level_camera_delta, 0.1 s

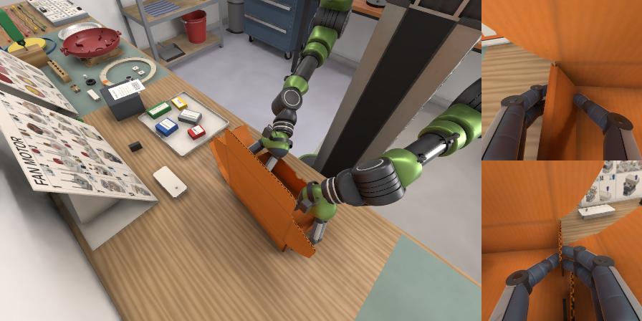R 22 545 366, -71 47 -52, -59 -2 81, 0, tips 0 -8 144, 12 7 145, -12 6 146. L 131 559 175, -44 75 -49, -59 17 79, 26, tips 0 26 145, 12 -17 147, -12 -16 147. Base. Camera 1391, 1 80 59, 100 -1 0

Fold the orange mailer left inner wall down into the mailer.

R502507499497500501501t500519489i500485493m500484492 L500501499499500499474t500483494i500515493m500513494 B500500500
